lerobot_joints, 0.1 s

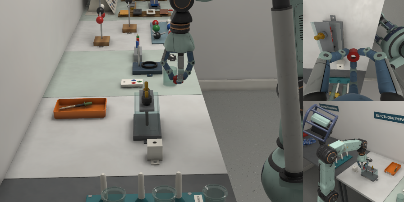R joints -37 -9 110 -7 70 -151, 288 194 179, 1 1 -100, -99 -17 -1, 26, tips 0 -21 146, 18 10 146, -20 11 146. Torso joints 150. Base. Camera -434 1325 706, 54 -73 -41, -81 -59 -1
{"j1.pos": -36.6, "j2.pos": -9.5, "j3.pos": 109.7, "j4.pos": -7.1, "j5.pos": 70.0, "j6.pos": -151.4, "grip.pos": 19, "thumb_x.pos": 0.0, "thumb_y.pos": -20.6, "thumb_z.pos": 146.0, "index_x.pos": 17.7, "index_y.pos": 10.2, "index_z.pos": 146.1, "middle_x.pos": -19.6, "middle_y.pos": 11.1, "middle_z.pos": 145.8, "t1.pos": 150.5, "forward.pos": 0.0, "left.pos": 0.0, "turn_left.pos": 0.0}

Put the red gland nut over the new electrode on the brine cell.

{"j1.pos": -34.6, "j2.pos": -2.6, "j3.pos": 99.3, "j4.pos": -6.7, "j5.pos": 73.7, "j6.pos": -159.2, "grip.pos": 8, "thumb_x.pos": 0.0, "thumb_y.pos": -14.5, "thumb_z.pos": 143.4, "index_x.pos": 9.5, "index_y.pos": 5.7, "index_z.pos": 142.6, "middle_x.pos": -12.1, "middle_y.pos": 7.1, "middle_z.pos": 142.5, "t1.pos": 150.4, "forward.pos": -0.1, "left.pos": 0.1, "turn_left.pos": 0.0}
